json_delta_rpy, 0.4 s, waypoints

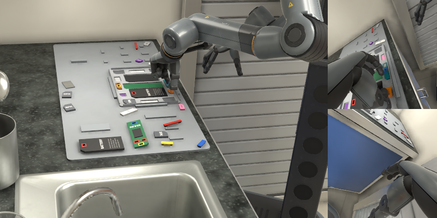R 230 -139 767, 0 0 -100, 98 17 0, 96, tips 17 -13 122, 29 106 123, 6 107 125, -18 107 121. L 324 200 842, -4 -2 -100, -70 72 2, 18, tips 17 -21 108, 26 -68 109, 6 -44 67, -13 -41 60. Camera -101 1579 1546, 26 -84 -48, -94 -32 5

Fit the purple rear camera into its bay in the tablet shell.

{"right": {"position": {"x": 0.2, "y": -0.5, "z": -0.2}, "thumb": {"thumb_x": 0.0, "thumb_y": 0.1, "thumb_z": 0.0}, "index": {"index_x": 0.0, "index_y": -0.1, "index_z": 0.0}, "middle": {"middle_x": 0.0, "middle_y": -0.1, "middle_z": 0.0}, "ring": {"ring_x": 0.0, "ring_y": -0.1, "ring_z": 0.0}}, "left": {"position": {"x": 108.8, "y": -112.5, "z": 18.3}, "rotation": {"roll": 1.0, "pitch": -1.8, "yaw": 26.5}, "grip": 0.18, "thumb": {"thumb_x": 0.8, "thumb_y": -2.0, "thumb_z": 0.0}, "index": {"index_x": 0.3, "index_y": -2.2, "index_z": 0.0}, "middle": {"middle_x": 0.0, "middle_y": 0.4, "middle_z": 7.2}, "ring": {"ring_x": 0.0, "ring_y": 0.0, "ring_z": 6.0}}}
